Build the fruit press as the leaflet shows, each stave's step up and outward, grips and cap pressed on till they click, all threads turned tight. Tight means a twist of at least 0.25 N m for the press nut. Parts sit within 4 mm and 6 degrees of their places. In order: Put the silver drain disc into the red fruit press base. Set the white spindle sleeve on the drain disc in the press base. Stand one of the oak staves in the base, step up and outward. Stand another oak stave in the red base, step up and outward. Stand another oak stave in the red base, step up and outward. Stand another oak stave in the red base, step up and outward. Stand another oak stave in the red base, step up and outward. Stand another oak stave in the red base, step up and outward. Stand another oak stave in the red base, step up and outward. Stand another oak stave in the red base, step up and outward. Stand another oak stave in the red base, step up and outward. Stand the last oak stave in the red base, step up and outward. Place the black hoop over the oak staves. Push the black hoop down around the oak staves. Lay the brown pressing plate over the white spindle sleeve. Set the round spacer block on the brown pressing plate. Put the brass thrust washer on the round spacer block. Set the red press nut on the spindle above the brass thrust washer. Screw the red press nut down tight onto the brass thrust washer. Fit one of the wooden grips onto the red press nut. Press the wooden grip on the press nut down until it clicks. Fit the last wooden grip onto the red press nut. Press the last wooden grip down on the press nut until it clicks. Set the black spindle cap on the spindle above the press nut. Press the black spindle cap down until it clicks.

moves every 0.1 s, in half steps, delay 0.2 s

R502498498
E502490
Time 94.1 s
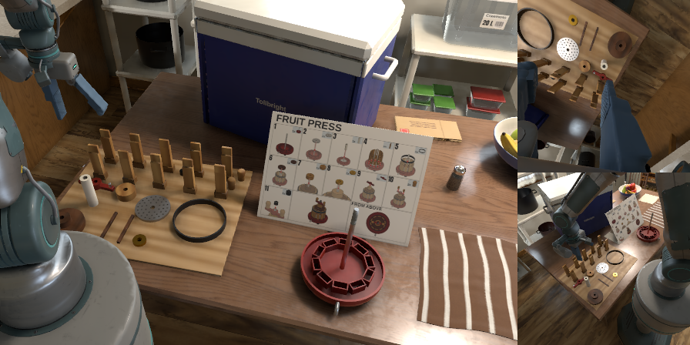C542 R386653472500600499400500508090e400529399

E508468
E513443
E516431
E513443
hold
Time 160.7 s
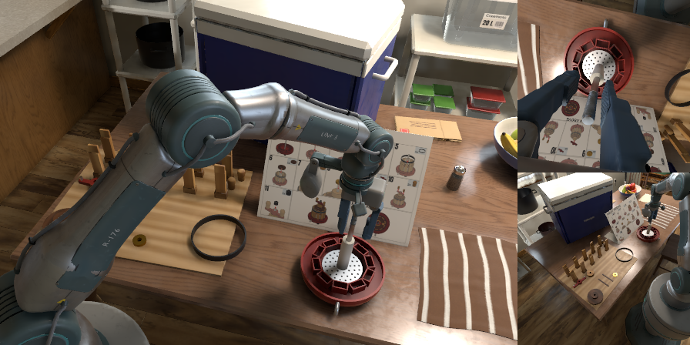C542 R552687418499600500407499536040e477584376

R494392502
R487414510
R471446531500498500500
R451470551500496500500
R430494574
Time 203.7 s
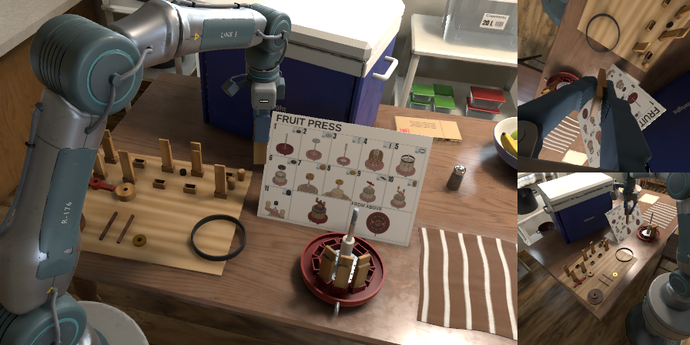C542 R505650451499600500504500600013e445567380

R585482439499578498500
R583482439499578498500
R583486441499578498500
R583492439499578499500
R584496438498578499500
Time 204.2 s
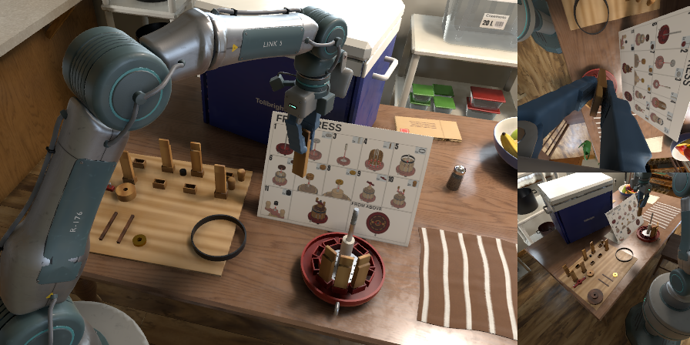C542 R528645435498600500569501572013e456570376

R585502440498578499500
R583508440499578497500
R584520439499578498500
R581530441500578498500
R577552445500572498500
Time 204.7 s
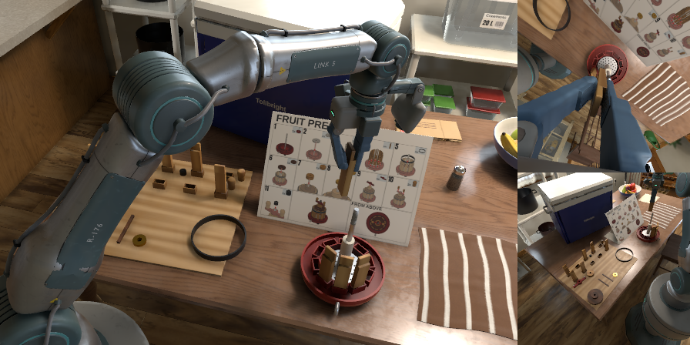C542 R551646420498600499600502509013e470577374

R566572452500564498500
R545592465499544498500
R524606480499526498500
R507618492
R499622498
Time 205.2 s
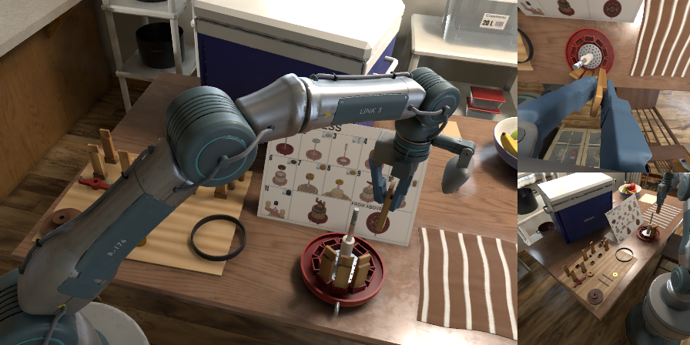C542 R570662407498600500587502451013e483588371

R497614499502500499500
R496598498
R496570498
R496546498
R497520499
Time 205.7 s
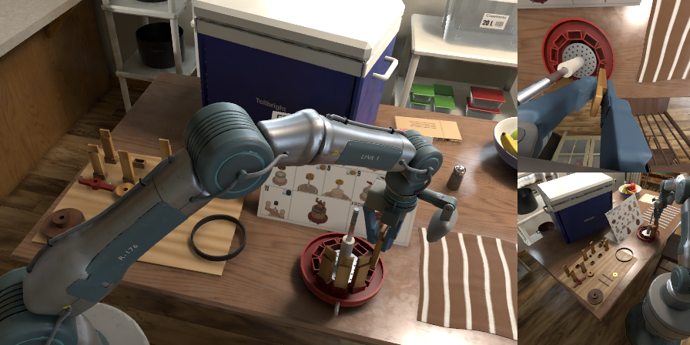C542 R571692406498600500585501447013e489595372

hold
hold
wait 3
R494496499
hold
hold
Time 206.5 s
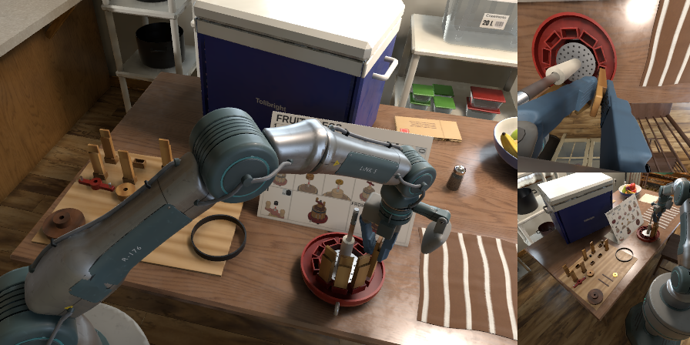C542 R571699406499600500585501447013e490597373

hold
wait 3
R498506501499500498500
R498516501497500499500
R498524501
R499522498
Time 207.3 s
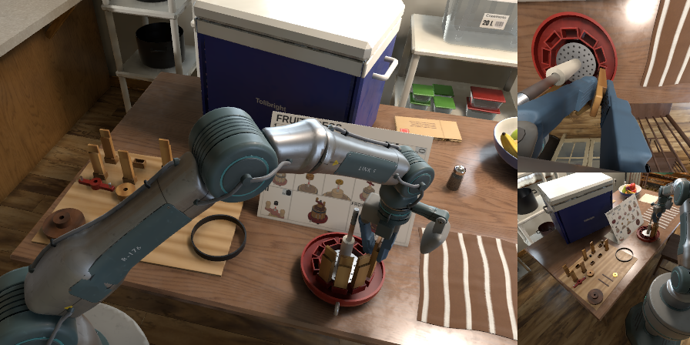C542 R571700407499600499585500447013e490597373

R498522497
R496520498
R497514499
hold
hold
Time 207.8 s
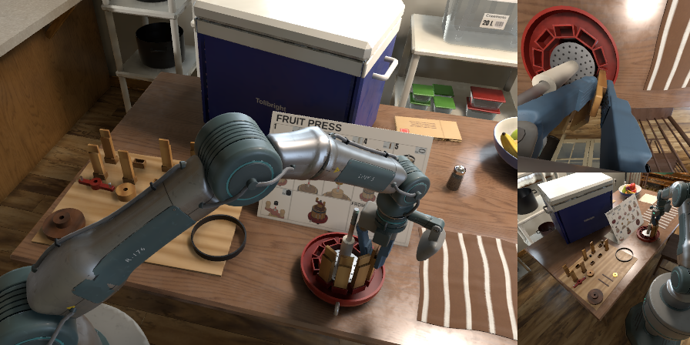C542 R571707407499600499585500447013e492600374

R498496497500500500514
hold
R499496498
hold
hold
hold
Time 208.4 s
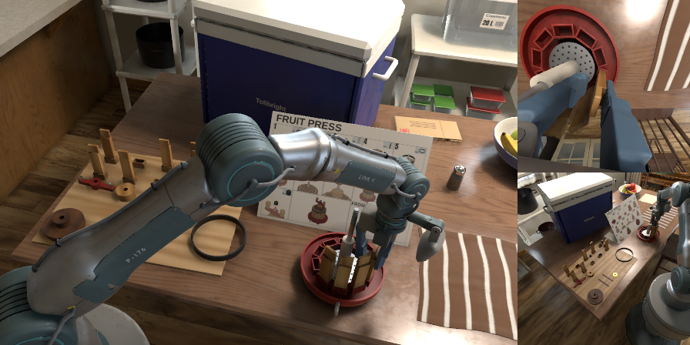C542 R571707407499600499585500447027e492601374

R496494498
R498476497
R501450497
R502418496
R501396497
R499380498
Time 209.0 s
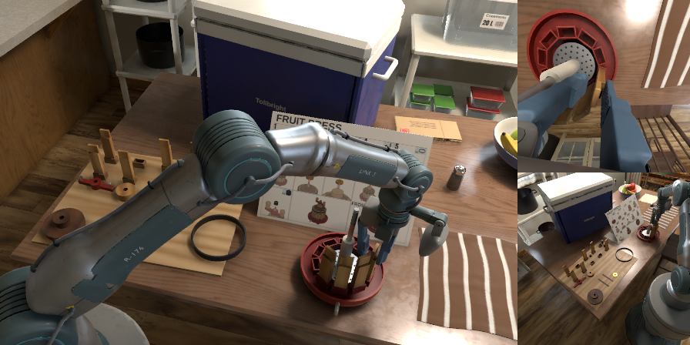C542 R571700407499600499585500447027e491599374

R496376500
R488392503500496500500
R478414509500492500500
R454440524500484500500
R428460539500476500500
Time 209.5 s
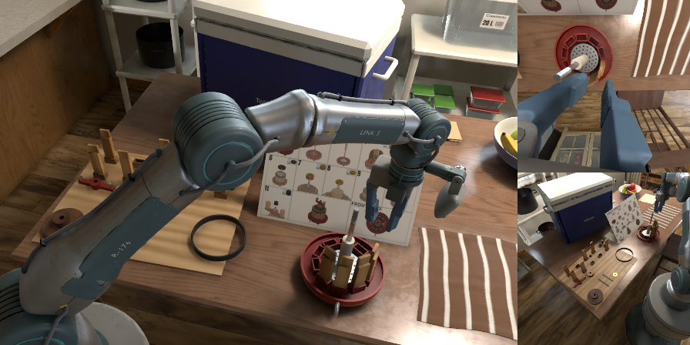C542 R570672407499600499586500448027e485590372

R403476551500468500500
R389486561500464500500
R383494563501462502500
R384500564501462502500
R386504562500462502500
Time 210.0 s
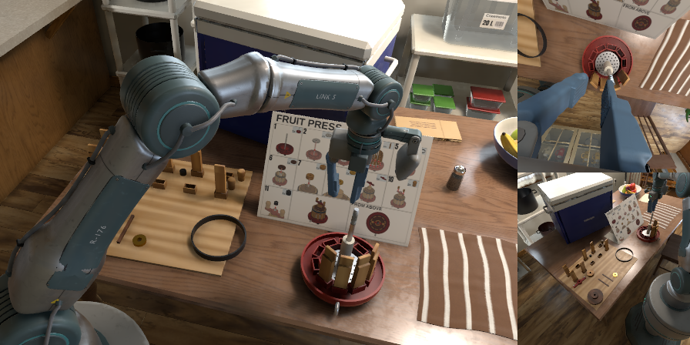C542 R551664418500600499595500469027e470577374

R386508564500462502500
R384510563500462502500
R384512563500462502500
R384512563502462502500
R385514563502462502500
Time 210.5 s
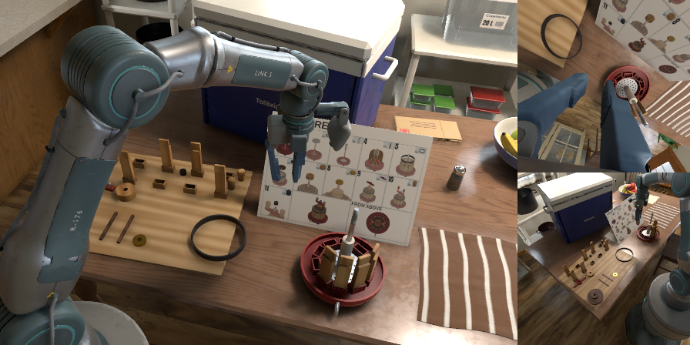C542 R518667437500600498600500507027e454569377

R385516563502462502500
R385518564501462502500
R385518564501462503500
R386518564502462501500
R385520562502462501500
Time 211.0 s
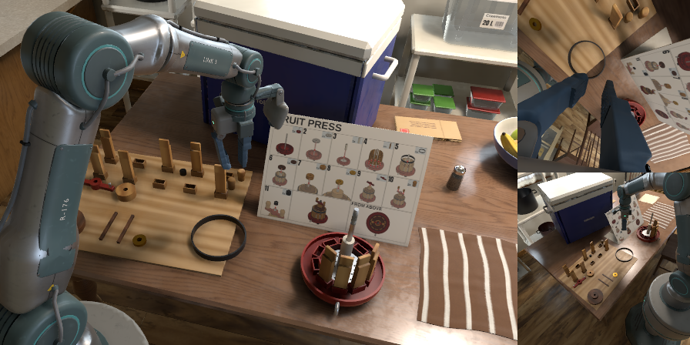C542 R488671454500600498591501541027e442566382

R385522563501462503500
R387524564501462503500
R387526564502462501500
R386526564501464501500
R387526564501464501500
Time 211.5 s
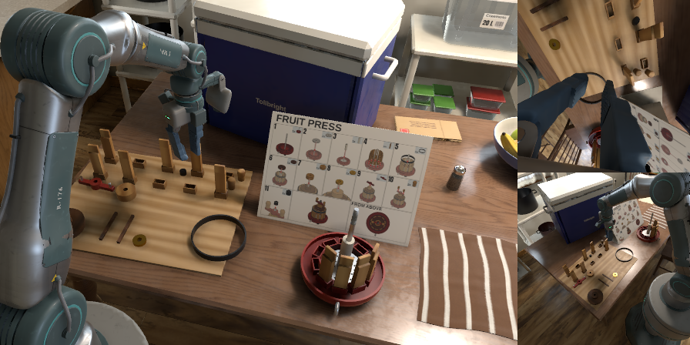C542 R459678470500600498571501570027e432568391

R389528564501462502500
R389530562501462502500
R388532563501464502500
R392534562501464502500
R404536554501468502500
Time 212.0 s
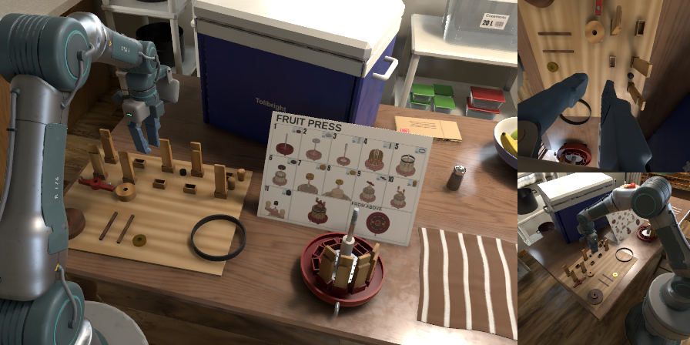C542 R429686487501600498544502590027e421575403

R421534545503474501500
R445530532503482501500
R466524519502488501500
R486514509
R496504501500498502500
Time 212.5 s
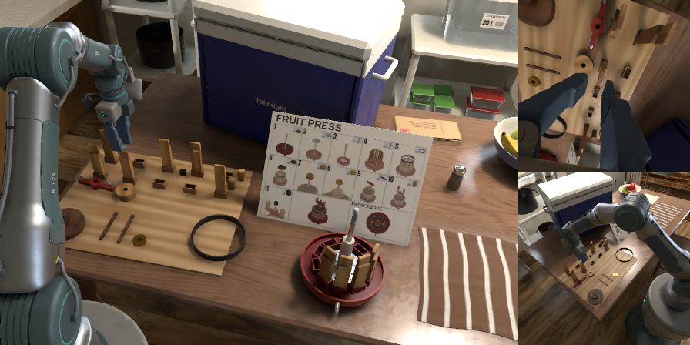C542 R408695499501600498521502598027e411584415

hold
hold
R502496500
hold
hold
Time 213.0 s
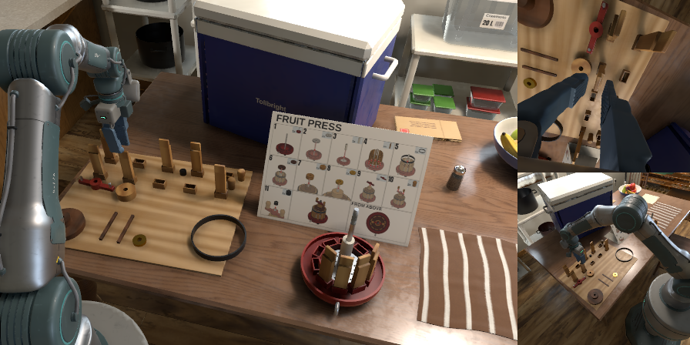C542 R407696499500600498519502598027e410586417

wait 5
R502498498
R504498497
hold
hold
hold
R499514496
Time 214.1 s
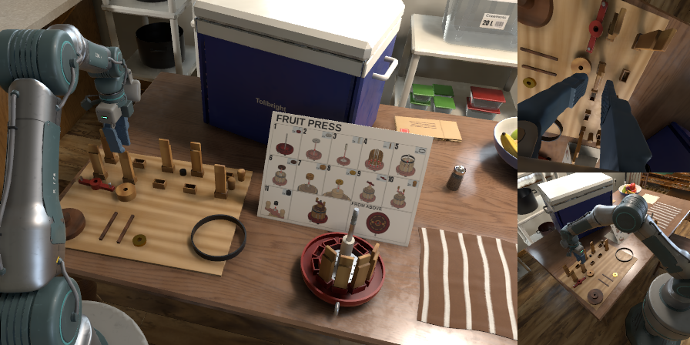C542 R408696500500600498519502598027e410586417

R499532496502500502500
R499548496
R501552494
R499548496
R499538496
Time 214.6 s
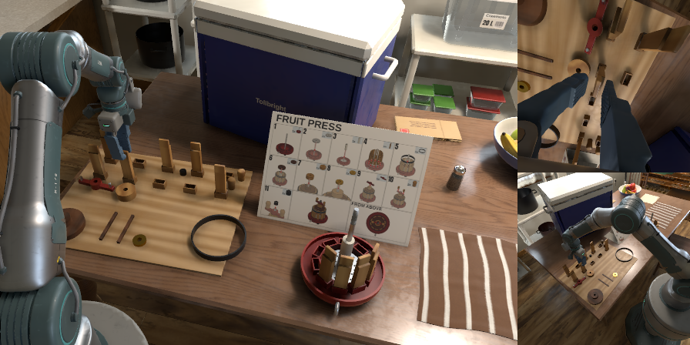C542 R407704499500600499519501598027e411588418

R501528496
R501516494
R501506496
hold
R500498498
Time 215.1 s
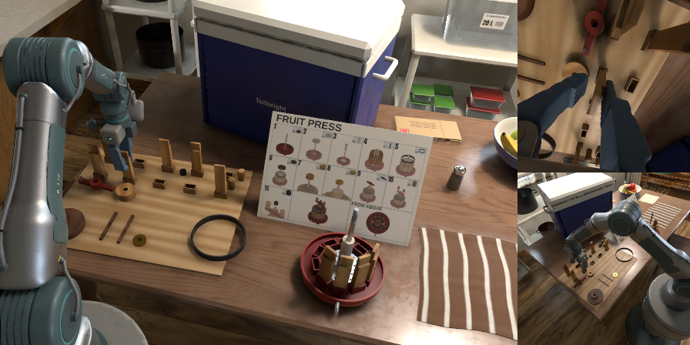C542 R407712498500600499519501598027e410592421

R500498498500500500473
hold
hold
hold
hold
hold
